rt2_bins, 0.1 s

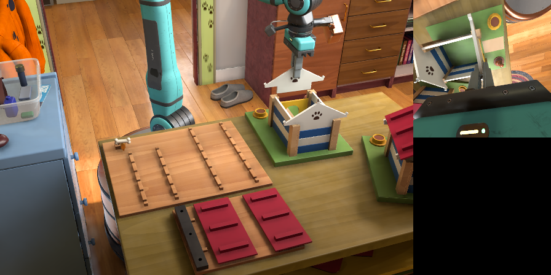R 511 208 192, 0 0 -100, -97 25 0, 5. Camera 1525 -630 839, -73 39 -56, 47 88 -1

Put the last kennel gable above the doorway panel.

0 128 128 125 128 128 128 254
